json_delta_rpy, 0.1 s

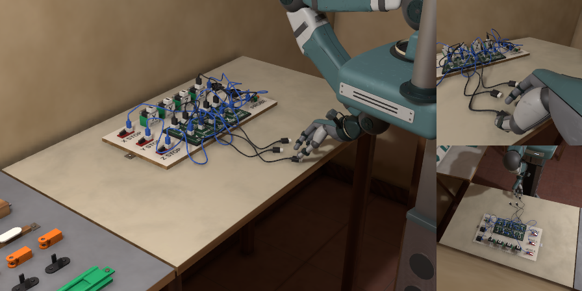R 333 69 32, 40 56 -73, 81 -59 -1, 16, tips 15 25 124, 15 69 126, 6 44 75. Base. Camera -654 1175 867, 67 -56 -49, -64 -76 -1

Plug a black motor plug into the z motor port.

{"arm": {"position": {"x": 1.2, "y": 1.9, "z": -5.5}, "rotation": {"roll": 0.2, "pitch": -0.1, "yaw": 0.3}}}
